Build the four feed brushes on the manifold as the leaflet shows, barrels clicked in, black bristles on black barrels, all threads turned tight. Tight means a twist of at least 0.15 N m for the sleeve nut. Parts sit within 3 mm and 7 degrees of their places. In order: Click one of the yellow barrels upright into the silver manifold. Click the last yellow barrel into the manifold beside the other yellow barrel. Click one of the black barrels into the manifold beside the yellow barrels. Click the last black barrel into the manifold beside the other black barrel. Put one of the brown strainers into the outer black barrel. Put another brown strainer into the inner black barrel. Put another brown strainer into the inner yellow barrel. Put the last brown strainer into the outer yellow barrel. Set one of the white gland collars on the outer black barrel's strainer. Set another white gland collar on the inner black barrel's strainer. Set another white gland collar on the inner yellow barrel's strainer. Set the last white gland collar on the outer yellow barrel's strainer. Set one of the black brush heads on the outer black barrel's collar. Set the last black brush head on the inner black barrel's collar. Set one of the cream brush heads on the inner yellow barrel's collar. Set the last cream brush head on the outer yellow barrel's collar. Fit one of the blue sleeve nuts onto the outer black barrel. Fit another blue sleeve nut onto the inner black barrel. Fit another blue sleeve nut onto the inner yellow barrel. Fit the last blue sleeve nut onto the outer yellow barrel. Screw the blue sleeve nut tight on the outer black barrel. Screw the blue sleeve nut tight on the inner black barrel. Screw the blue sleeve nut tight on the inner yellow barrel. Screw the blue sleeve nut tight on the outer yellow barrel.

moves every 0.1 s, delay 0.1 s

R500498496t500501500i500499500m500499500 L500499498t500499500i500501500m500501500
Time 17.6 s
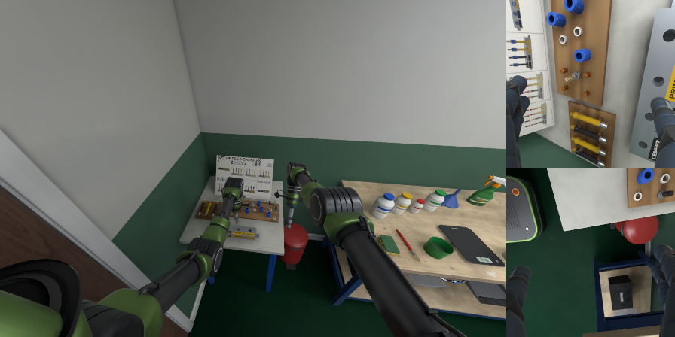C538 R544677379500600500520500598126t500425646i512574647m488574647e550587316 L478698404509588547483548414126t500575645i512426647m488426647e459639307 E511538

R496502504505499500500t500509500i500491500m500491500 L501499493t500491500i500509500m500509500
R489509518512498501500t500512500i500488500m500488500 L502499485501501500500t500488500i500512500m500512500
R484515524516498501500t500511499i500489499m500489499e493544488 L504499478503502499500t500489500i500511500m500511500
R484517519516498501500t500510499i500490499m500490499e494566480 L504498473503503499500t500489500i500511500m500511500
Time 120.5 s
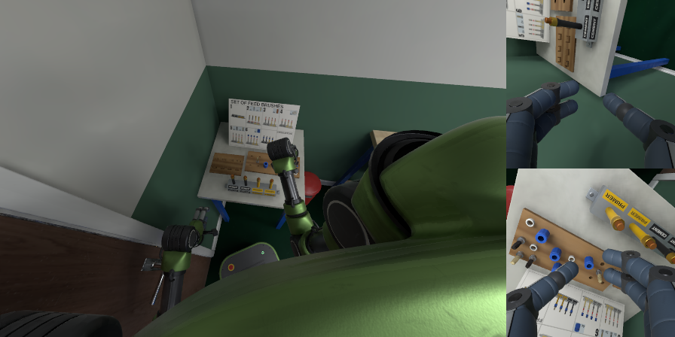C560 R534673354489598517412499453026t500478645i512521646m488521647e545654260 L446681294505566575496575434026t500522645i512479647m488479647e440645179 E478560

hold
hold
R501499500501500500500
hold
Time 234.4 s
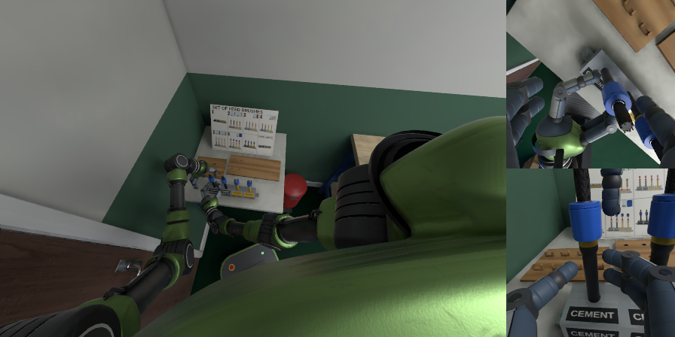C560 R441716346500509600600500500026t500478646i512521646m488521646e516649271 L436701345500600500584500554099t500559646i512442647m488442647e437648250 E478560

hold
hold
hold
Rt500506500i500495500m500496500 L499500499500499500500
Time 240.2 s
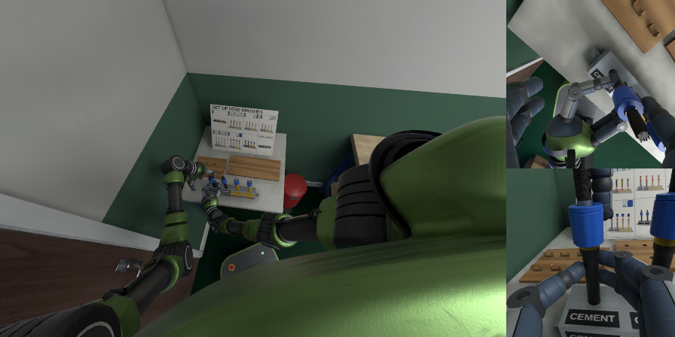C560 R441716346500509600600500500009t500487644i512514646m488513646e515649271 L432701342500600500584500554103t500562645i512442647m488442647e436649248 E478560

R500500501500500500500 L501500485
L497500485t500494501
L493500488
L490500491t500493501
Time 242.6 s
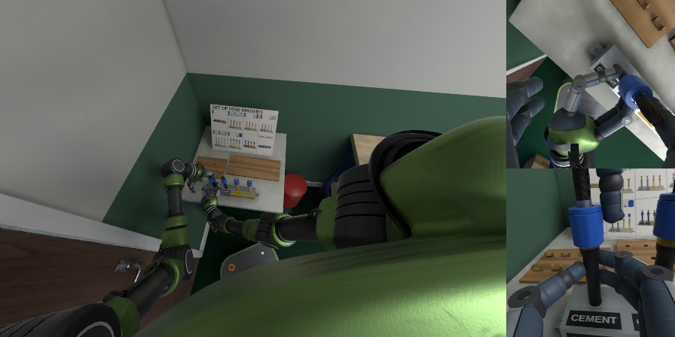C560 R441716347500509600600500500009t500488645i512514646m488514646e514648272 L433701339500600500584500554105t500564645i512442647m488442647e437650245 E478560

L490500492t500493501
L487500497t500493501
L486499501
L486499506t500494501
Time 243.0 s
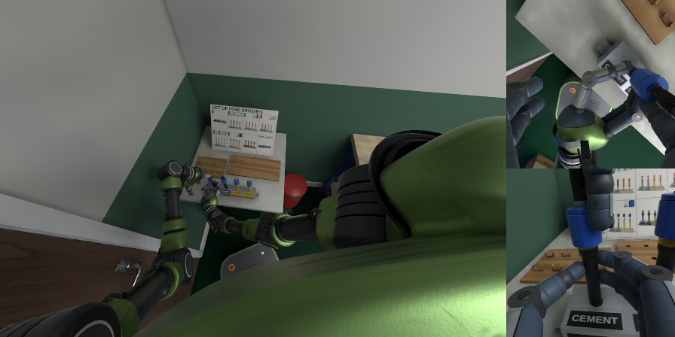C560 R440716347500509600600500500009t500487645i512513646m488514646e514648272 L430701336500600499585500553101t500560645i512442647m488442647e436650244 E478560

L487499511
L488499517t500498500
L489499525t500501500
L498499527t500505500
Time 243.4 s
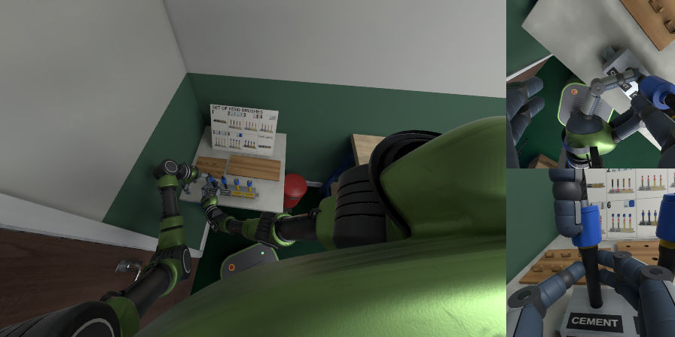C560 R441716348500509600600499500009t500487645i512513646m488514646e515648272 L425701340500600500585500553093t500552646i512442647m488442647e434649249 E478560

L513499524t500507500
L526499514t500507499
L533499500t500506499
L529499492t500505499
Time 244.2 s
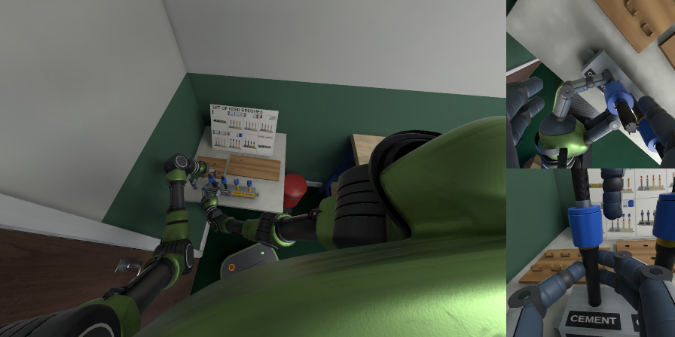C560 R441716347500509600600500500009t500487645i512513646m488514646e514648272 L435701344500600500584500554101t500560646i512442647m488442647e437649250 E478560

hold
L502499501t500492500i500507500m500507500
L504499502t500488500i500511500m500511500
L505499503t500488500i500511500m500511500
L506500503t500488500i500511500m500511500
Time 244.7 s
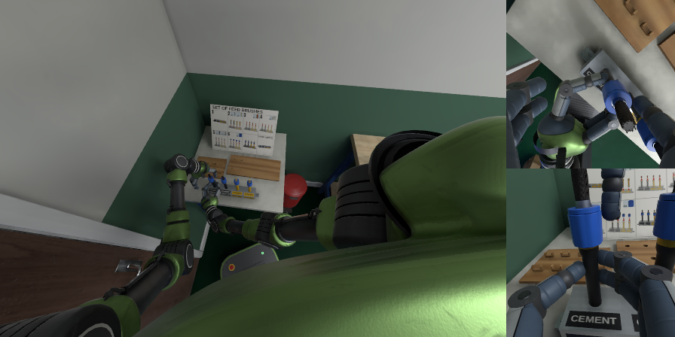C560 R441716347500509600600500500009t500487645i512513646m488514646e515648271 L436701345500600500584500554084t500551646i512450647m488450647e437648251 E478560

L506500502501500499500t500488500i500511500m500511500
L505500502t500488500i500511500m500511500
L505499502t500502500i500512500m500512500
L504499502i500512500m500512500
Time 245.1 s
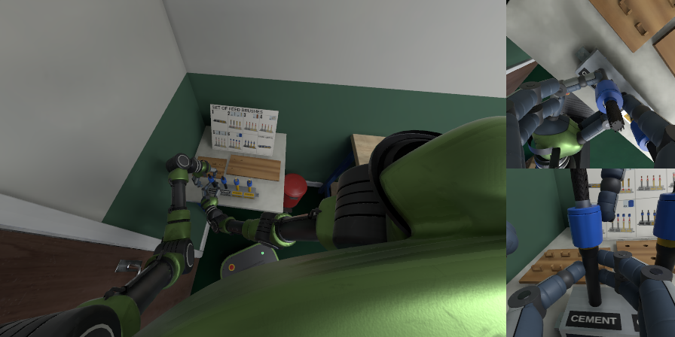C560 R441716347500509600600500500009t500487645i512513646m488514646e514648271 L437701346501600500584499554059t500539646i512462647m488462647e437648251 E478560

L505499502i500512500m500512500
L505499502t500488499i500504499m500504499
L504499502t500497500i500503500m500503500
L504499502t500491500i500503500m500503500
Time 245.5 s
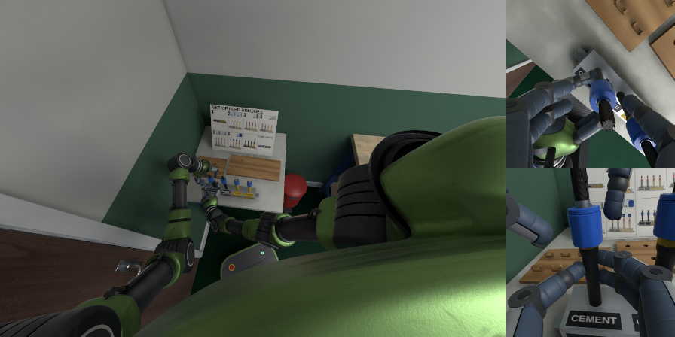C560 R441716347500509600600500500009t500487645i512513646m488514646e515648271 L439701347501600500584499554047t500538646i512473647m488473647e437648252 E478560

L504499502t500488500
L504499502t500485497i500510497m500510497
L504499502t500498500i500501500m500501500
L504499502501499499500t500496499i500503499m500503499
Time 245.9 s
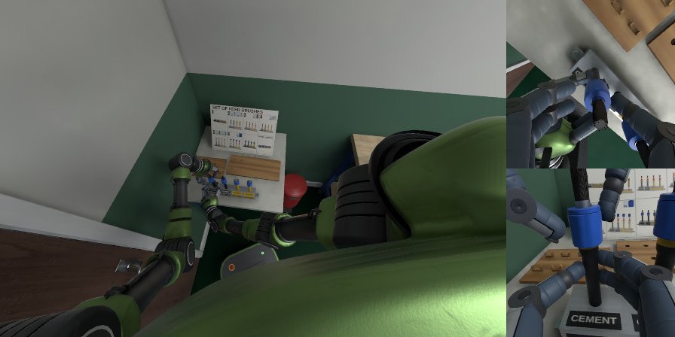C560 R441716347500509600600500500009t500487645i512513646m488514646e515648271 L440701348501600500584499554030t500527645i512479646m488479646e438648252 E478560

L504499501501493499500t500485496i500509498m500509498
L504499501501485499500t500475491i500517494m500517494
L503500500500477500500t500501501i500495501m500495501
L502499500500471500500t500506503i500492502m500491503
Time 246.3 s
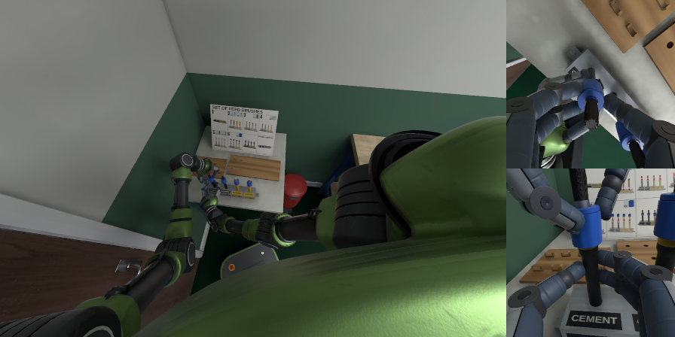C560 R441716347500509600600500500009t500487645i512513646m488514646e515648271 L441701348502600501578498562019t500520643i512483645m488484644e438648251 E478560

L502499500500467500500i500492502m500490502
L502499501501465500500i500496501m500496501
L502500501501465500500t500501500i500499500
L502499501501466500500t500499500i500501500m500501500
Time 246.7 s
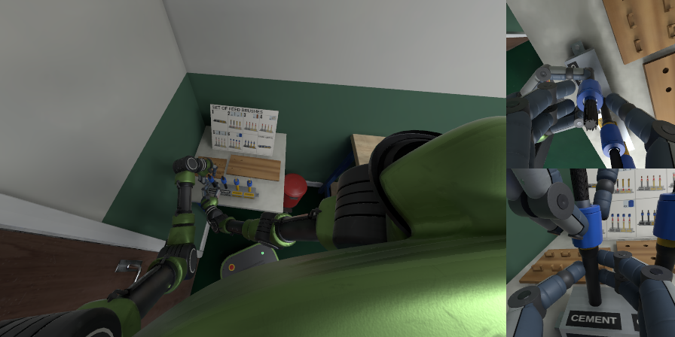C560 R441716347500509600600500500009t500487645i512513646m488514646e515648271 L441701349501600501551498586033t500525646i512475647m488475647e440650246 E478560

L502499500501469500500
L501499500501474500500
L501499500501483500500
hold
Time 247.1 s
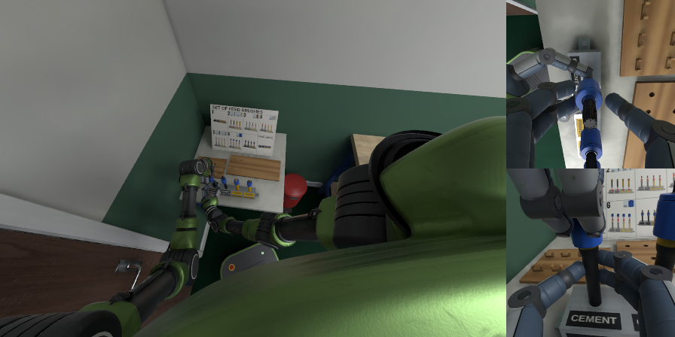C560 R441716347500509600600500500009t500487645i512513646m488514646e514648272 L441701349501600502519498598031t500525646i512476647m488476647e442651244 E478560

L501499500500496500500
hold
L500500499
hold
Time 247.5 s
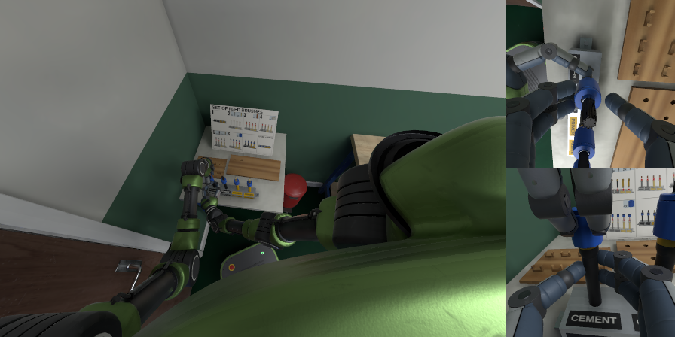C560 R441716347500509600600500500009t500487645i512513646m488514646e514648272 L441701349501600502514497599031t500524646i512476647m488476647e442651244 E478560

Lt500493500i500505500m500505500
L501499499500501500500
L501499499t500493500i500505500m500505500
Rt500528485m500472485 L501499499500502500500t500493500i500501500m500506500
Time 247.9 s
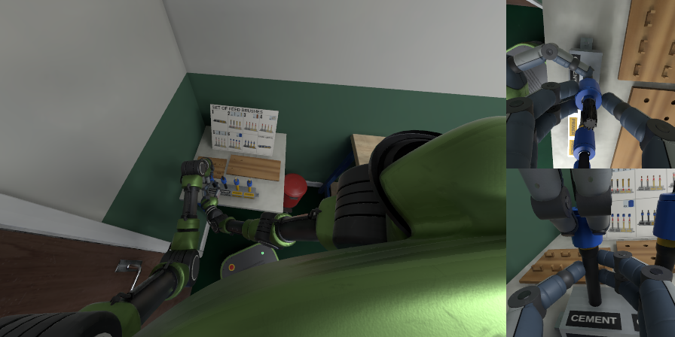C560 R441716347500509600600500500009t500487645i512513646m488514646e514648272 L441701349501600502514498599022t500519646i512479647m488480647e442651244 E478560

Lt500499499m500505500
L500500499t500496498i500502499m500501499
L500500499500505500500t500488495i500509497m500507497
L500500499500513500500t500479491i500515495m500513495
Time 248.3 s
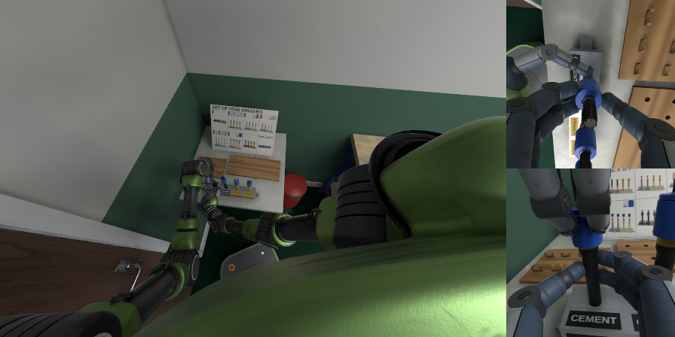C560 R441716347500509600600500500009t500487645i512513646m488513646e514648271 L441701349501600502517498599019t500518646i512480647m488482647e442651244 E478560

L501500499500523500500t500474488i500520493m500518493
L501501499500532500500
L501501499500539500500
L500501499501545500500
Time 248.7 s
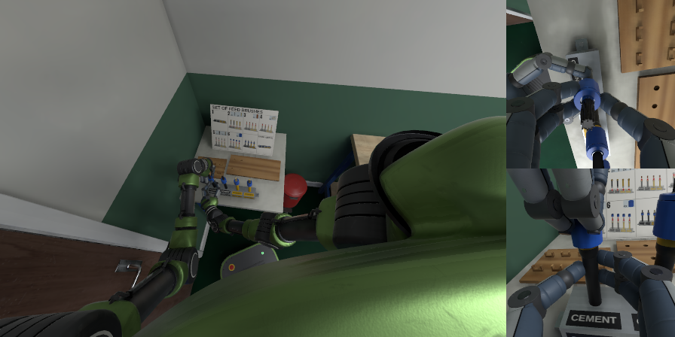C560 R441716347500509600600500500009t500487645i512513646m488513646e514648272 L441701349501600502546498589017t500516645i512480647m488483646e440650247 E478560

L501500499501548500500t500477489
L500500500501550500500
L501500500500550499500
Rt500530483i500474486m500474486 L501500500500550499500
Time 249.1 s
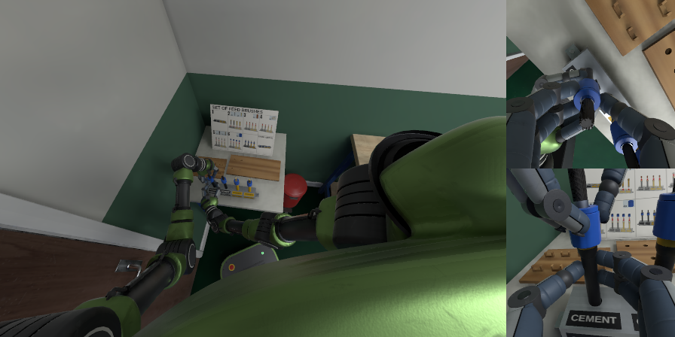C560 R441716347500509600600500500009t500486646i512512645m488512645e514648272 L441701349501600501585498552017t500516645i512480647m488483646e438647254 E478560

L501500500500547499500
Rt500532482i500476488m500476488 L501500500500542499500
L501500500500531500500i500522491m500515494
L501500500500519500500
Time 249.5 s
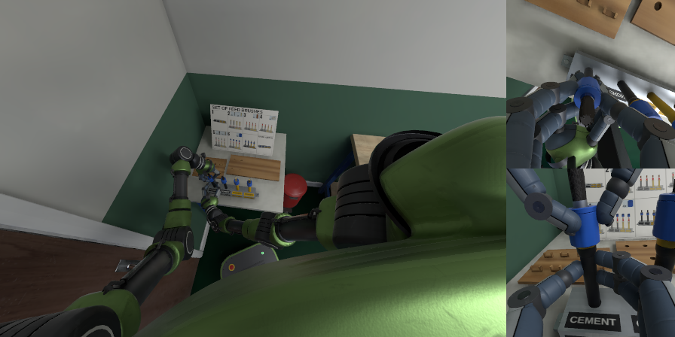C560 R441716347501509600600500499009t500485646i512511645m488511644e514648272 L441701349502600500600498508015t500515645i512478647m488487645e436643262 E478560

Li500524491m500512495
hold
hold
hold
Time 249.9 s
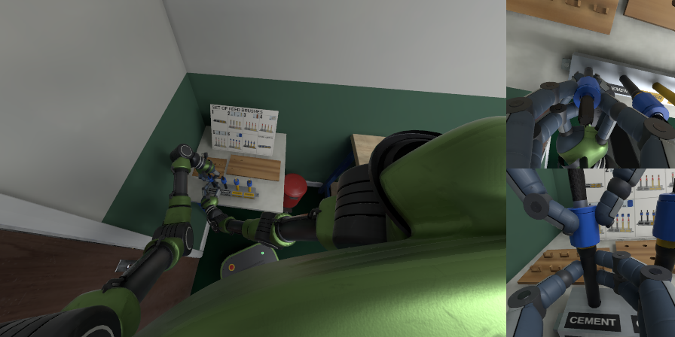C560 R441716347501509600600500499009t500485646i512511645m488511644e514648272 L441701348502600500600498500015t500515645i512478647m488487645e436643263 E478560

Rt500525487i500482491m500482492 L501500499500501500500
Rt500509497i500493498m500494498 L502500498500502500500
Rt500499500i500501500m500501500 L502500497500504500500
Rt500498500i500502500m500502500 L503500496500506500500
Rt500497499i500503500m500503500 L502500496500508500500
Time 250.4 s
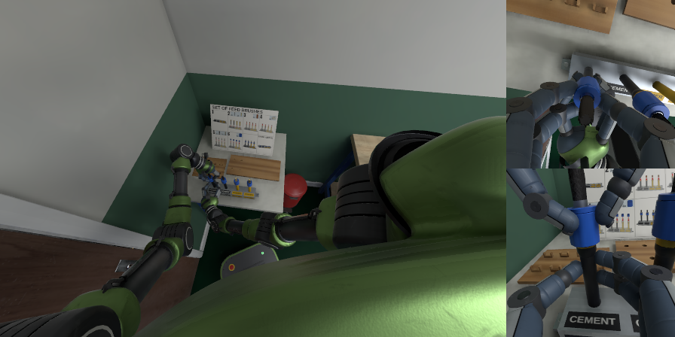C560 R441716347501509600600500499013t500483647i512513645m488513645e515649271 L442701348502600500600498498015t500515645i512478647m488487645e436643263 E478560

Rt500496499i500503500m500503500 L501500497500510500500
Rt500494499i500507500m500507501 L501500498500508500500
Rt500496500i500508501m500509502
Rt500498500i500505501m500506502
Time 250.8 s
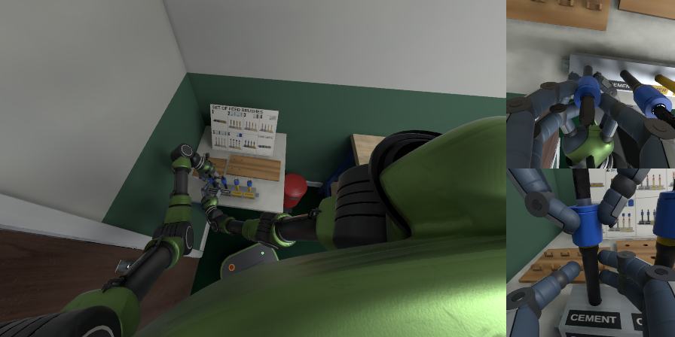C560 R441716347500509600600500500023t500478646i512518645m488518645e515648271 L442701347502600500599498489015t500515645i512478647m488487645e436642264 E478560

Ri500501501m500501501
hold
Li500525490
hold
L501500498499502500500
L501500497499503500500
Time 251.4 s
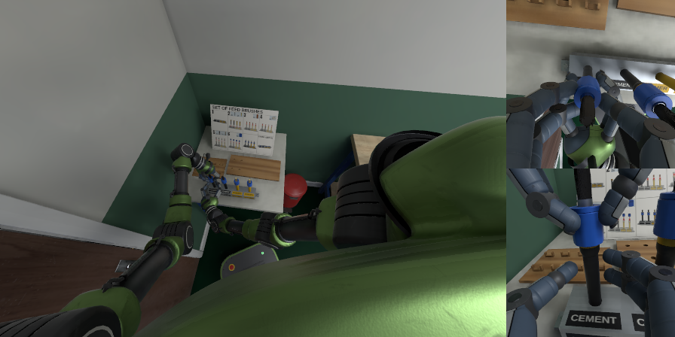C560 R441716347500509600600500500027t500477646i512521647m488521646e515648271 L442701347502600500599498488015t500515645i512479647m488487645e436642264 E478560

L501500497500504500500
L501500497
L501500498500502499500
hold
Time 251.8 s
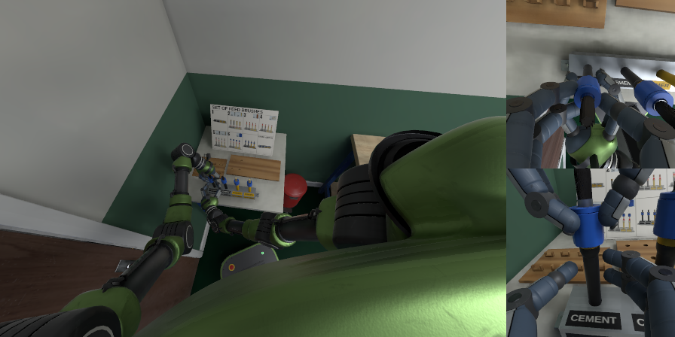C560 R441716347500509600600500500027t500477646i512521647m488521646e515648271 L442701347502600500599498485015t500515645i512479647m488487645e436642264 E478560

hold
hold
Lt500489496i500513496m500506498
R501499498 L501500499500500500500t500499500i500501500m500501500
R501499491 Lt500501500i500499500m500499500
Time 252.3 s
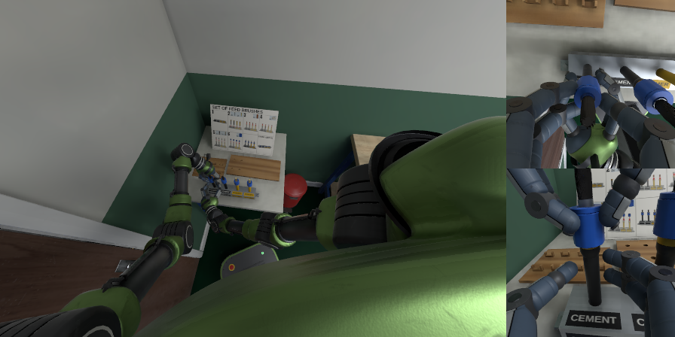C560 R441716347500509600600500500027t500477646i512521647m488521646e515648271 L442701347503600500599497484017t500516645i512478647m488486646e436642264 E478560

R502498482 L501499499t500502500i500498500m500497500
R507497472501499501500 L500495499t500503500i500497500m500496500
R515497466502499501500 L500489499500501500500t500509500i500493500m500490500
R532499471505498501500 L501482499t500518500i500485500m500482501
